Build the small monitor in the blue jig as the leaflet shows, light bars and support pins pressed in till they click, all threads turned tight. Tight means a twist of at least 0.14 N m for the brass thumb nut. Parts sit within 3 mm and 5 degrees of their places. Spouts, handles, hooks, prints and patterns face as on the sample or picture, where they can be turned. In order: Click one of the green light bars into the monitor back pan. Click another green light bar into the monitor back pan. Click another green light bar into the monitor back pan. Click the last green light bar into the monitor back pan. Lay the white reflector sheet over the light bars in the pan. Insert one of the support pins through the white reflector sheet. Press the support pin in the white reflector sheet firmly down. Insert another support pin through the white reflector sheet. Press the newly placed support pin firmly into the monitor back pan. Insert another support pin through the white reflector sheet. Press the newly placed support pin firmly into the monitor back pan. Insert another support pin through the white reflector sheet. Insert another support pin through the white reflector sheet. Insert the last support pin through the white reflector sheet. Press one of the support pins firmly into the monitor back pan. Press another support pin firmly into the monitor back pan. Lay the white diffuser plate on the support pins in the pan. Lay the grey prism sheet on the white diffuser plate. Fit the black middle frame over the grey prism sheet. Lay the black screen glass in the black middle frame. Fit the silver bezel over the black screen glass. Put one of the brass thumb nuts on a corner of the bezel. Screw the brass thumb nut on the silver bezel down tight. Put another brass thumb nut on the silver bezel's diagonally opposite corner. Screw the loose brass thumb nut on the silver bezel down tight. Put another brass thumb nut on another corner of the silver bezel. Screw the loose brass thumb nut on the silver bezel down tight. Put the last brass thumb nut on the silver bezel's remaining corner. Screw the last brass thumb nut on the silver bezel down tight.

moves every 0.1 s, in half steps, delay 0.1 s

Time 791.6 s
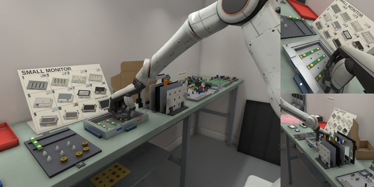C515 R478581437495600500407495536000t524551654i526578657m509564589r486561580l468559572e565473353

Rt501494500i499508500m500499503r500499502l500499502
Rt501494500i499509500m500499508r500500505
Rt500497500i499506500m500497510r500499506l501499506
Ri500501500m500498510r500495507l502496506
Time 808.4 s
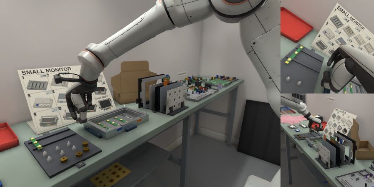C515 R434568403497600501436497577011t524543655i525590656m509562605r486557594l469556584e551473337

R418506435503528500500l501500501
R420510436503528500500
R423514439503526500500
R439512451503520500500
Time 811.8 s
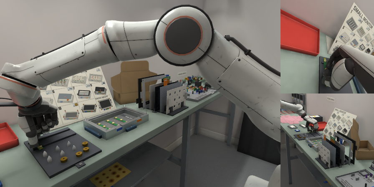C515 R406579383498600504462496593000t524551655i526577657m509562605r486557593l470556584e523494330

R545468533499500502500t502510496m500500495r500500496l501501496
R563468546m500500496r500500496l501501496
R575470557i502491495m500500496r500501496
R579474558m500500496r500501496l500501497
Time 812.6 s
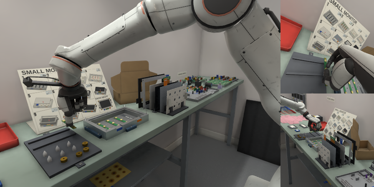C515 R432569403497600503462496592000t524552655i526578657m509562593r486558583l470558575e543477334

R584490562499502502500t501510495m500501497r500502498l500501498
R582492560
R583494563
R579496561m500501500r499502499
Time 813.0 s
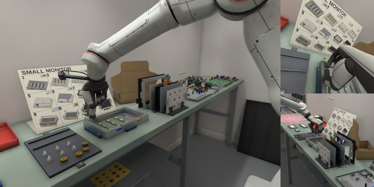C515 R450567416496600503463496593000t524552655i526578657m509563589r486560580l469559572e554471337

R583498563
R582502560500500500500
R581506559
R579510561
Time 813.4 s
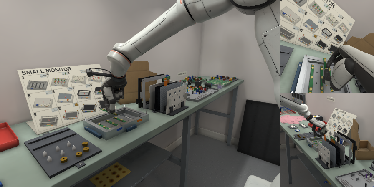C515 R465567428496600502463496593000t524552655i526578657m509564589r485561579l469559572e563468339

R576516558
R568526550502500501500
R550538534
R529544518
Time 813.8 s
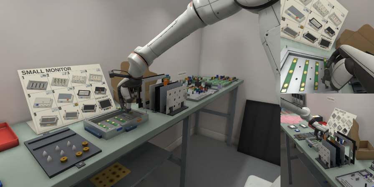C515 R484571443495600502462496592000t524552655i526578657m509564589r485561579l469559572e567467342

R510536507
R503522502
R501508498
hold
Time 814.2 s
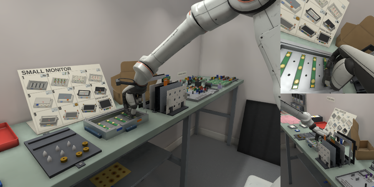C515 R487579445495600502462496592000t524552655i526578657m509564589r485561579l469559572e566469345

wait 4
R501498498
hold
hold
hold
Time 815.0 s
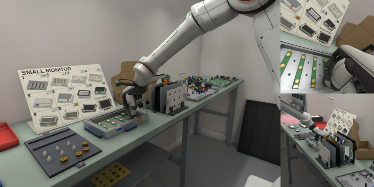C515 R487579445495600503462495593000t524552655i526578657m509564589r485561579l469559572e566469345

R501500498496504495500
R501502498492508491500
R500502500493508492500
hold
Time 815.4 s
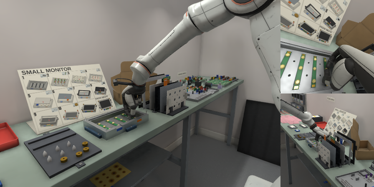C515 R487580445499600499466501594000t524552655i526578657m509564589r485561579l469559572e565470346

R501500498
R501502498
R501504498503496502500
R502504497504492505500
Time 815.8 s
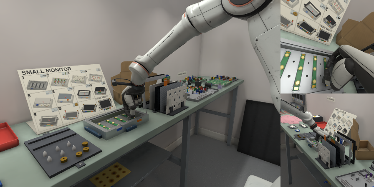C515 R487581445500600499466501594000t524552655i526578657m509564589r485561579l469559572e564470346

R501506496502490504500
R500512497502492501500
R500524497502494501500
R502534497
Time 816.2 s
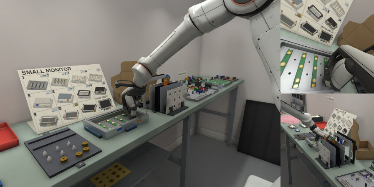C515 R487581445497600502460498592000t523551655i526578656m509564589r485561579l469559572e565470346

R504534495
R504532495498502499500
R505520496498506499500
R505508496498508499500
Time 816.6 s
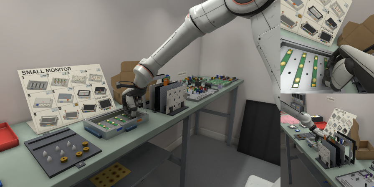C515 R487582445496600502460496592000t524551654i527578655m509564589r485561579l469559572e565470346

R504500498498510499500
R504494498501510498500
R504492498
hold
